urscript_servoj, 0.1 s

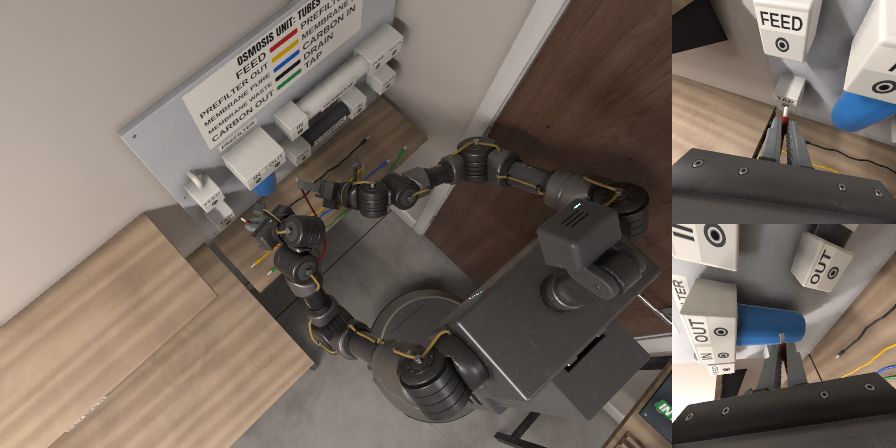R joints 53 2 -78 90 9 -59 -58, 627 146 1135, 81 44 -38, -12 -51 -85, 9. L joints 30 9 -1 116 -41 -106 -134, 614 321 1166, 66 33 -68, 27 -94 -21, 9. Torso joints 915. Base. Camera 195 400 2321, 23 -20 -95, -64 -77 1
servoj([0.9269, 0.0376, -1.3544, 1.5692, 0.1493, -1.0322, -1.0175]) # right
rq_move(234) # right
servoj([0.5247, 0.1650, -0.0169, 2.0204, -0.7173, -1.8538, -2.3381]) # left
rq_move(234) # left
set_torso([0.915])
set_base([0.000, 0.000, 0.0000])

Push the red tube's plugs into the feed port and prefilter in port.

servoj([0.9232, 0.0101, -1.2515, 1.5689, 0.0028, -0.8788, -0.9714]) # right
rq_move(255) # right
servoj([0.5686, 0.0822, 0.1358, 2.0242, -0.6900, -1.8628, -2.6219]) # left
rq_move(254) # left
set_base([0.000, 0.000, -0.0003])
